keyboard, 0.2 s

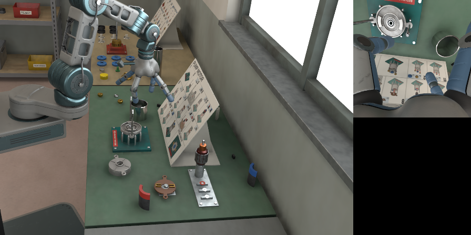R -71 743 1445, 0 100 0, 47 0 88, 95, tips 0 -57 157, 124 0 139, 0 57 158, -124 0 138. Base. Camera 919, 4 50 86, 100 -8 0

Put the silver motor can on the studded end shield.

> d5 r6 w30
